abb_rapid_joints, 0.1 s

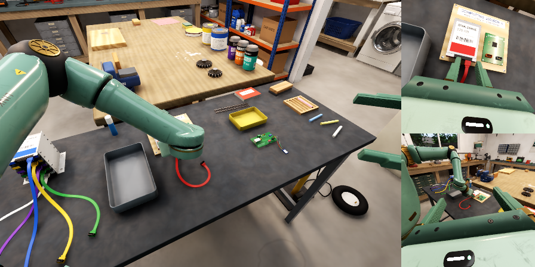R joints 41 32 -4 105 -93 96 -90, 471 -155 285, 3 100 -7, 97 -1 25, 110. L joints 106 32 -128 112 -163 102 106, 521 255 35, 49 47 -73, 71 -70 2, 34. Torso joints 310. Camera 154 28 490, 68 25 -69, 34 -94 0
T_ROB_R: MoveAbsJ [41.4,31.9,-4.4,104.6,-92.8,96.3,-89.7], vmax, fine, tool0;
T_ROB_R: g_MoveTo 110.0;
T_ROB_L: MoveAbsJ [106.3,31.8,-127.9,112.0,-162.8,102.1,106.2], vmax, fine, tool0;
T_ROB_L: g_MoveTo 33.8;
Set_torso [310.1];

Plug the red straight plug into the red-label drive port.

T_ROB_L: MoveAbsJ [106.5,31.9,-127.8,112.3,-162.7,102.3,106.1], vmax, fine, tool0;
T_ROB_L: g_MoveTo 34.4;
